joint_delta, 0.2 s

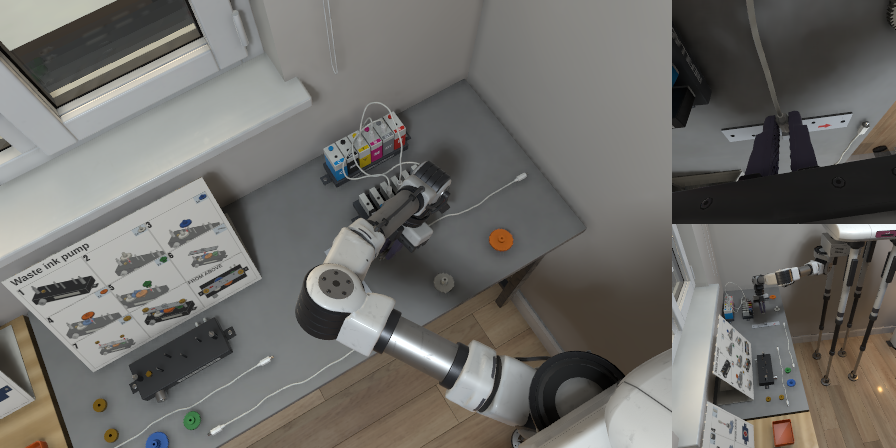R joints -40 100 115 112 -85 -90 10, 665 24 59, -8 46 -88, -98 -18 0, 11. Torso joints 651. Base. Camera 309 246 1245, 37 -12 -92, -49 -87 -8

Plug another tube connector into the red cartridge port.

R445518447535445523468489 B500500500
